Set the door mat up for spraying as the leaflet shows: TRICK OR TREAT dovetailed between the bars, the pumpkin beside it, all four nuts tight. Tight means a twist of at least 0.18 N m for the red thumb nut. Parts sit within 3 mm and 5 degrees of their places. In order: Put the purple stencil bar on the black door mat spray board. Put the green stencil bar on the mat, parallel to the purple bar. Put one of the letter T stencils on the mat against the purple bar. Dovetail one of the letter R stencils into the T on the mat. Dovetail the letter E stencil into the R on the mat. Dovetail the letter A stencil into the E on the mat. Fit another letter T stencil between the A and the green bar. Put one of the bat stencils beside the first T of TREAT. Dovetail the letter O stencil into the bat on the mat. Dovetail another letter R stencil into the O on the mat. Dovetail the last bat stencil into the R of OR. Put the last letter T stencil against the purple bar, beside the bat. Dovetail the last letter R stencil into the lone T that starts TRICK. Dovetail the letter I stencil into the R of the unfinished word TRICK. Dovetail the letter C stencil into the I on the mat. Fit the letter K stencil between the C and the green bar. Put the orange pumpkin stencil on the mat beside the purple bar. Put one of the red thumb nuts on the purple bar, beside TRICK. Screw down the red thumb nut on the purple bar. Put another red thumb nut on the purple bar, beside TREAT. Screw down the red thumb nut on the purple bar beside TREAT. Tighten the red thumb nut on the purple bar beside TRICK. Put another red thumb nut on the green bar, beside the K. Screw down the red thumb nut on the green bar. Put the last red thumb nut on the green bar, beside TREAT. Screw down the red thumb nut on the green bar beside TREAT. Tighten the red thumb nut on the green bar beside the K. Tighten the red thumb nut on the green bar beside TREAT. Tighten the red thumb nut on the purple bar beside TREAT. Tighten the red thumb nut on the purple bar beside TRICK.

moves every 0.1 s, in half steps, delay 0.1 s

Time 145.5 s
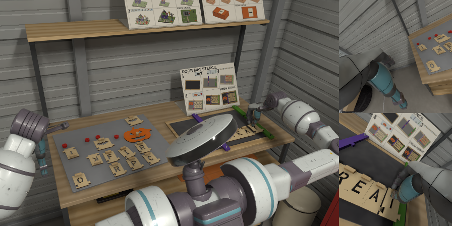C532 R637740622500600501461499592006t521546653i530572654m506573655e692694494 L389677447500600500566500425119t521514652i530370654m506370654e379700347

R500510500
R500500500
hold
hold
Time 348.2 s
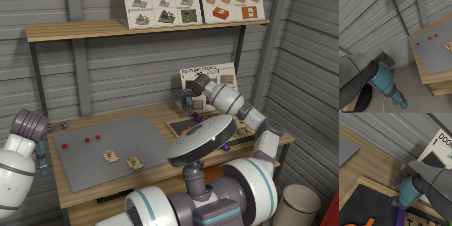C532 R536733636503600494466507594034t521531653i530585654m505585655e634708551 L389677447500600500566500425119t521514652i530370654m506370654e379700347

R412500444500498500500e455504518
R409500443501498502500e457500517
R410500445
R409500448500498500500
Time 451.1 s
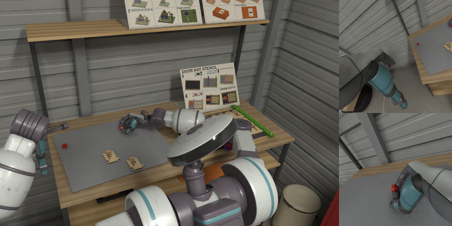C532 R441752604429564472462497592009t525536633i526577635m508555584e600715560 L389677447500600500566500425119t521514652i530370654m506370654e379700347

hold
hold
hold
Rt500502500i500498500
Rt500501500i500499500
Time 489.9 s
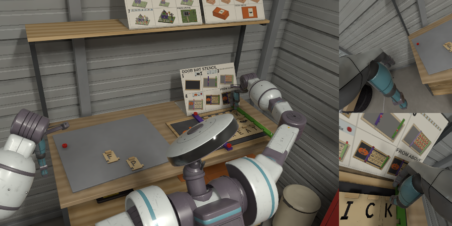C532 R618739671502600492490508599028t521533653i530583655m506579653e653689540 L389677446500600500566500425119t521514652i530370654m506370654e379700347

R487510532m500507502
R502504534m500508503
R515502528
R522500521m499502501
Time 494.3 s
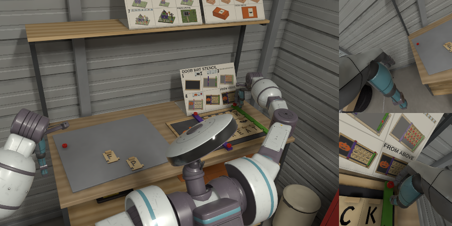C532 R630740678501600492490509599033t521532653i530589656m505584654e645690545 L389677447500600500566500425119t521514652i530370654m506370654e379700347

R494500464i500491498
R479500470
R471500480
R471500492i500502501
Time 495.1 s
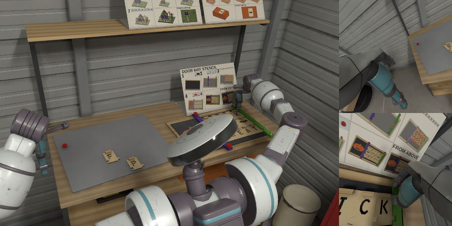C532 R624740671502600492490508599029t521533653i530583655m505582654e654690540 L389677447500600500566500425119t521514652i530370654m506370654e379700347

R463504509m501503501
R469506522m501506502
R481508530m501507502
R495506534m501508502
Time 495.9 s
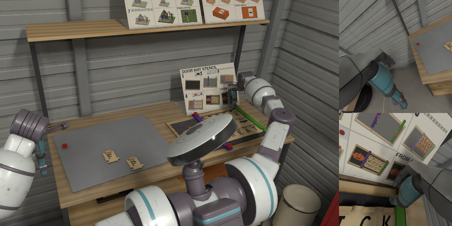C532 R618740679501600491489509599032t521533653i530583655m507588655e643689547 L389677447500600500566500425119t521514652i530370654m506370654e379700347

R534500502m499498500
R530500503
R528500504m499496499
R532500499
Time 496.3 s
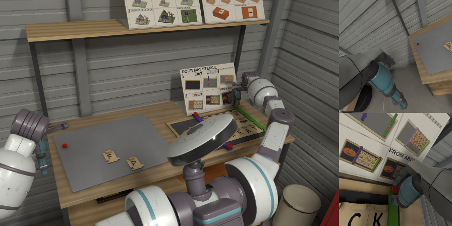C532 R624740680501600491489509599034t521533653i530586655m506587656e642690547 L389677447500600500566500425119t521514652i530370654m506370654e379700347

R535500493m500497499
R531502481i499494498
R523502476i499492498
R510500496i499490498e501494502
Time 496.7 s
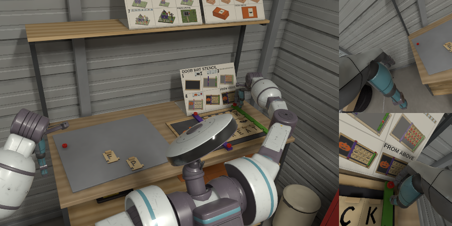C532 R630741678501600492490509599033t521532653i530589655m506584655e645690546 L389677447500600500566500425119t521514652i530370654m506370654e379700347

R494498520i500491499e466494521
R462498526i500499500e457494526
R444500516i501503501
R454498505
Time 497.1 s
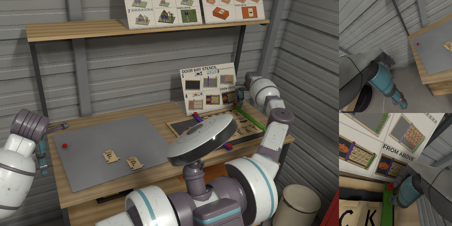C532 R627740681501600491490509599030t521532653i529583654m506584655e642690547 L389677447500600500566500425119t521514652i530370654m506370654e379700347

Ri501500500
hold
hold
hold
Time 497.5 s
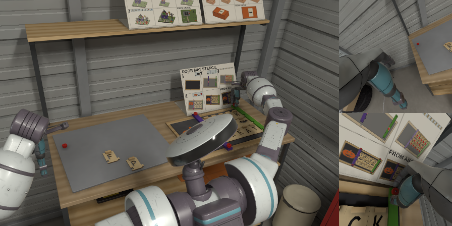C532 R623740681502600491489509599031t521533653i530584655m506584655e640689548 L389677447500600500566500425119t521514652i530370654m506370654e379700347

hold
R500498500
hold
hold
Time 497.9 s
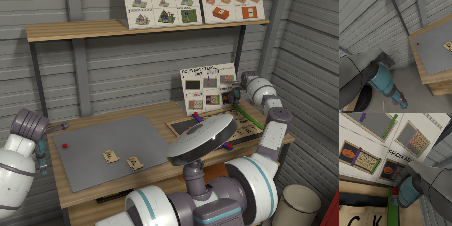C532 R623740682502600491489509599031t521533653i530584655m506584655e640689548 L389677447500600500566500425119t521514652i530370654m506370654e379700347

hold
R499496503t501498500i500501500m500501500
R498490501
R496480498
R491472494
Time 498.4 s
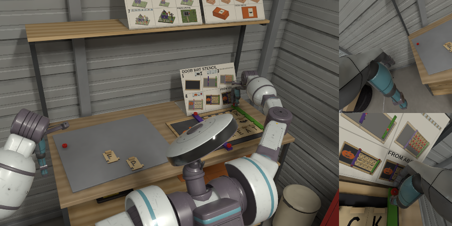C532 R623739682501600491489509599033t521531653i530585655m506585655e640689549 L389677447500600500566500425119t521514652i530370654m506370654e379700347

R465472477500498500500
R437482461
R418490450500496500500e538490477
R408496446500496500500e531488481
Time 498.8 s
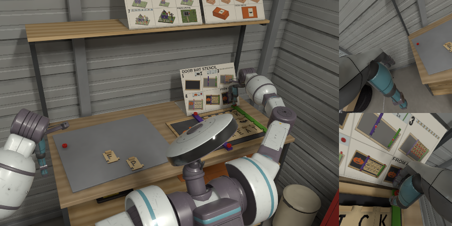C532 R615734677502600492489508599034t522531653i530585655m506585655e644687546 L389677447500600500566500425119t521514652i530370654m506370654e379700347

R406500445501496502500
R407504444501496502500
R407500444498496501500
R407502444498496501500e502494499
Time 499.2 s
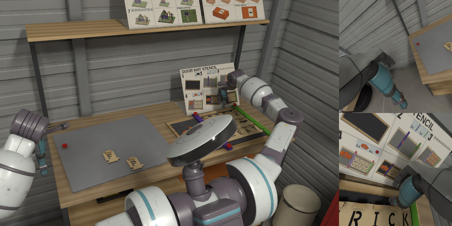C532 R595734666502600494486507599034t522531653i530585655m506585655e650686542 L389677447500600500566500425119t521514652i530370654m506370654e379700347

R406500445498496501500e497494499
R407500444500494500500e495494503
R407502444e490494506
R407500447499496503500e486494508
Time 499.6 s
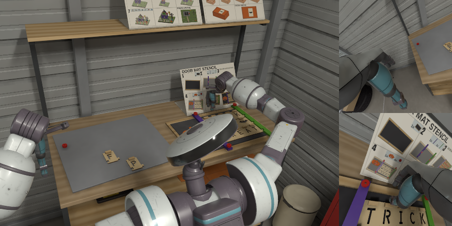C532 R575734654502600494482507598034t522531653i530585655m506585655e650685542 L389677447500600500566500425119t521514652i530370654m506370654e379700347

R407500447499496503500e481494511
R407502444500496500500e476494515
R407502444500496500500e473492517
R408500446498496501500e468492517
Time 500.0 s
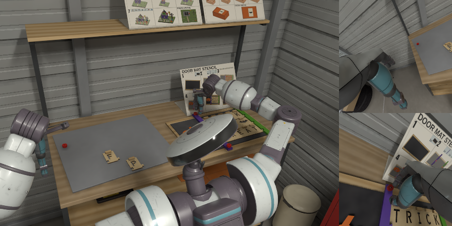C532 R555734642502600495480506598034t522531653i530585655m506585655e646684544 L389677447500600500566500425119t521514652i530370654m506370654e379700347

R407500444498496501500e465492519
R407502444500496500500e461492521
R406500445500494500500e457492522
R407500447500496500500e453490522
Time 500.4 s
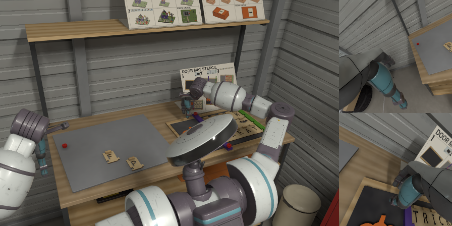C532 R534734630502600495477505597034t522531653i530585655m506585655e639682548 L389677447500600500566500425119t521514652i530370654m506370654e379700347

R405502448501496502500e448490522
R405500448501496502500e442490524
R406500450500496500500e437492524
R404500451500496500500e432490523
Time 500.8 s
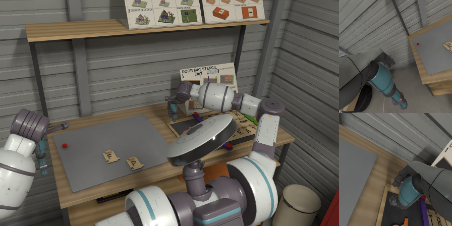C532 R514734619502600496474505596034t522531653i530585655m506585655e628680553 L389677447500600500566500425119t521514652i530370654m506370654e379700347

R403502452500496500500e427492523
R404500453500496500500e425490520
R402500454501496502500e422490517
R402500454501496502500e418490515
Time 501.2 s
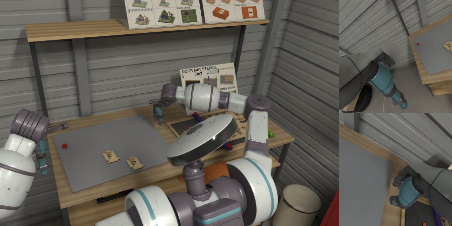C532 R493734608502600496471505596034t522531653i530585655m506585655e612678558 L389677447500600500566500425119t521514652i530370654m506370654e379700347

R402500454503496501500e417492513
R401498457503496501500e415492510
R402500459500496500500e413492507
R401500460500496500500e412496502
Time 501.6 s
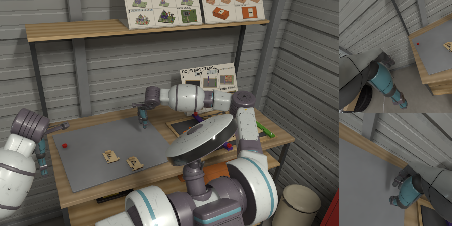C532 R471734599502600497469503595034t522531653i530585655m506585655e594676561 L389677447500600500566500425119t521514652i530370654m506370654e379700347

R399500458501494502500e408500500
R399500458e408496495
R400498458501496502500e408496491
R401498460503496501500e406502487
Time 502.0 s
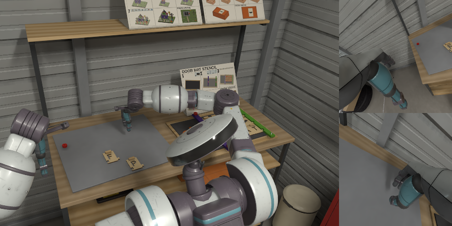C532 R449734590502600497466503594034t522531653i530585655m506585655e573675561 L389677447500600500566500425119t521514652i530370654m506370654e379700347

R401498460503496501500e405500483
R399500458501496502500e409498478
R400502458501496502500e404502474
R401498460502496503500e405506471
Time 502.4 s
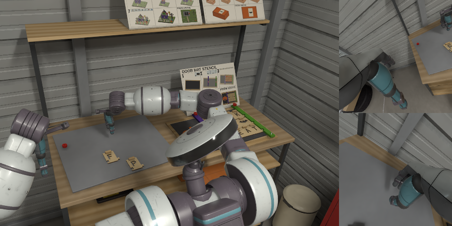C532 R427734581502600498463503593034t522531653i530585655m506585655e552675557 L389677447500600500566500425119t521514652i530370654m506370654e379700347

R402502459503496501500e411504465
R401500460503496501500e409502459
R399498458501496502500e406504454
R400500458502496503500e406528454
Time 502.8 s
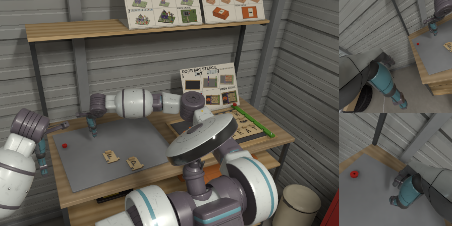C532 R406733573502600499460502592034t522531653i530585655m506585655e531675549 L389677447500600500566500425119t521514652i530370654m506370654e379700347

R399498461504496502500e408540449
R403502461503496501500e407528440
R412510463503496501500e415518437
R422518468e429520441
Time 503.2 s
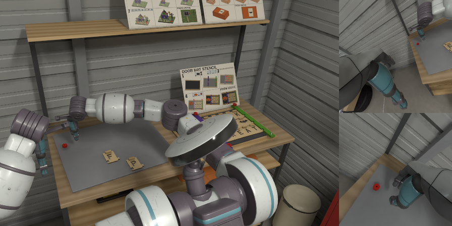C532 R384734564502600499457502590034t522531653i530585655m506585655e510681537 L389677447500600500566500425119t521514652i530370654m506370654e379700347

R452530480502498503500e456522466
R481532495e487514489
R499520505e501506502
Re502504503
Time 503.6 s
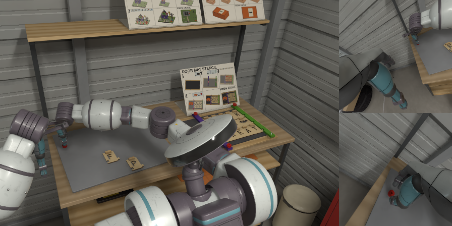C532 R372739559501600500456501590034t522531653i530585655m506585655e500685528 L389677447500600500566500425119t521514652i530370654m506370654e379700347

hold
hold
hold
hold
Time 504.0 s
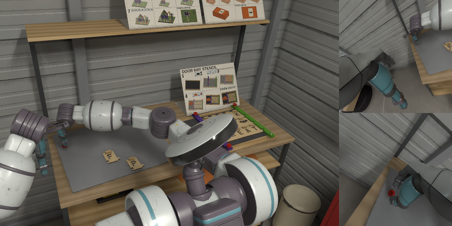C532 R373740559500600500456500590034t522531653i530585655m506585655e500686529 L389677447500600500566500425119t521514652i530370654m506370654e379700347

R500502500
R500508500
R500512500
R500512500
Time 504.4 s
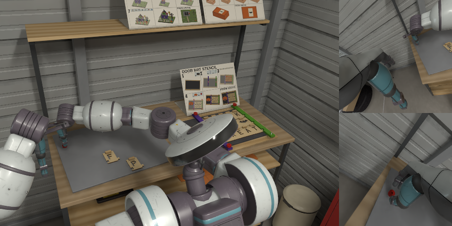C532 R373740559500600500456500590034t522531653i530585655m506585655e500686529 L389677447500600500566500425119t521514652i530370654m506370654e379700347

R500510500
R501510502
R499510503
R498510501
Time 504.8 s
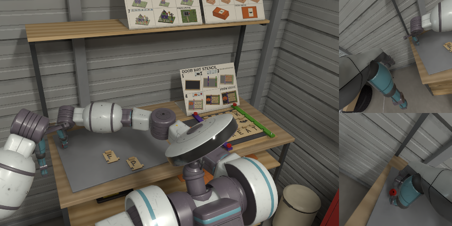C532 R373743559500600500456500590034t522531653i530585655m506585655e500687529 L389677447500600500566500425119t521514652i530370654m506370654e379700347

R499510498
R500510500
R501510502
R500510500
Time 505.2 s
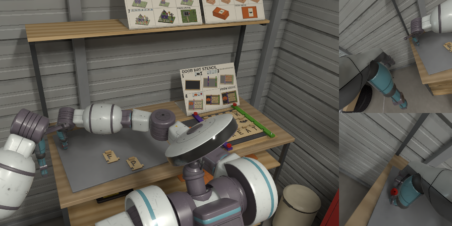C532 R372745559500600500456500590034t522531653i530585655m506585655e500689529 L389677447500600500566500425119t521514652i530370654m506370654e379700347

R500510500
R500508500
R500500500
Ri500501500
